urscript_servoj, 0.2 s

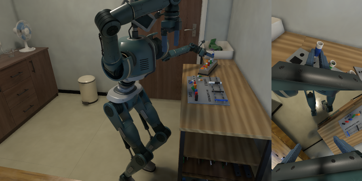R joints 155 32 -111 97 -35 101 -120, 327 -131 1239, 0 0 -100, 0 100 0, 110. L joints 152 127 -114 59 -82 50 -58, 278 834 912, 85 35 -39, 38 -93 0, 16. Torso joints 352. Base. Camera 738 -977 1486, -53 71 -45, 82 58 -5
servoj([2.7057, 0.5558, -1.9420, 1.6912, -0.6170, 1.7700, -2.0941]) # right
rq_move(0) # right
servoj([2.6554, 2.2140, -1.9865, 1.0228, -1.4317, 0.8681, -1.0159]) # left
rq_move(218) # left
set_torso([0.352])
set_base([0.000, 0.000, 0.0000])

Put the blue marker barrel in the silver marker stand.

servoj([2.6675, 2.2183, -1.9988, 1.0083, -1.4242, 0.8648, -1.0373]) # left
rq_move(255) # left
